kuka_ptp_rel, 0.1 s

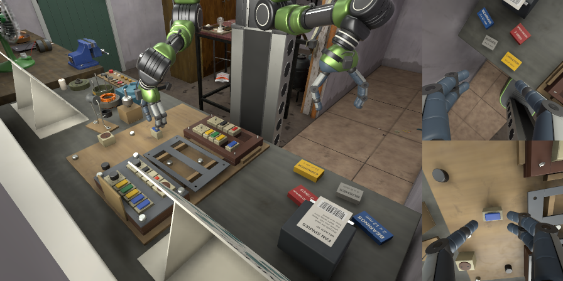R joints -22 0 86 -34 -109 -60, 417 -148 76, 0 0 -100, 22 97 0, 50, tips 0 -34 145, 12 33 147, -12 33 146. L joints 64 -28 134 33 -114 54, 233 396 216, 17 27 -95, 38 -90 -19, 80, tips 0 49 146, 12 -48 147, -12 -48 147. Torso joints 841. Base. Camera 941 479 558, -66 -48 -59, -57 82 -3

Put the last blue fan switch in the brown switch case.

L: PTP_REL {A1 -0.05, A2 0.00, A3 0.00, A4 0.00, A5 0.02, A6 0.04}
L: GRIP(79.5)
